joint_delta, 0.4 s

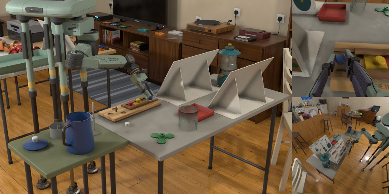R joints 83 94 -102 142 -144 79 94, 677 -145 56, 65 -31 -69, -44 -90 0, 24. Torso joints 618. Base. Camera 1322 -2276 920, -28 89 -37, 95 30 0

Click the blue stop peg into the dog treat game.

R502503508501510500497487 B500500500
